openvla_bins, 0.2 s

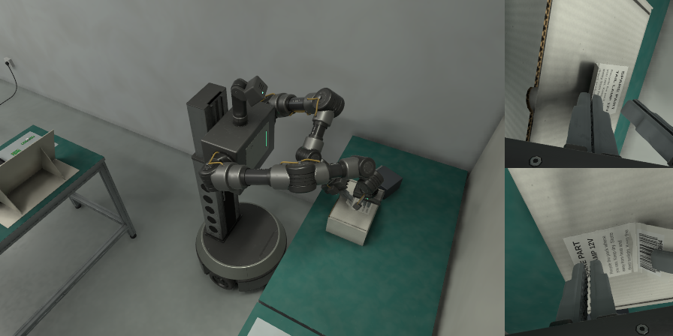R 483 151 1534, 20 48 85, -87 -31 38, 5. L 420 129 1578, 71 62 33, 59 -27 -76, 0. Base. Camera 2097, -3 -70 -71

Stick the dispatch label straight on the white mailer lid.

132 131 141 129 128 127 5 128 128 128 128 128 128 0 128 128 128
